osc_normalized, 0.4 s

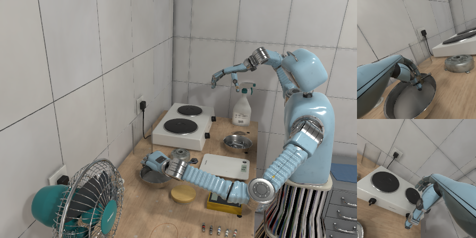R 430 -240 283, 0 0 -100, 98 -18 0, 108, tips 16 23 126, 25 155 127, 7 155 127, -11 156 122, -28 156 103. L 642 248 46, 4 -39 -92, -81 53 -26, 26, tips 16 -69 126, 25 -111 127, 6 -112 127, -12 -108 122, -28 -110 106. Camera 301 1307 777, 22 -89 -41, -97 -25 3

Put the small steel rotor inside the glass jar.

[0.000, 0.000, 0.000, 0.000, 0.000, 0.000, -1.00, 0.000, 0.000, 0.000, 0.000, 0.000, 0.000, 0.000, 0.000, 0.000, 0.000, 0.000, 0.000, 0.000, 0.000, 0.000, 0.107, -0.126, 0.460, 0.195, -0.091, 0.032, 0.81, 0.001, -0.022, -0.011, 0.000, 0.020, -0.007, 0.000, 0.020, -0.001, 0.000, 0.028, 0.000, 0.000, 0.021, 0.000]
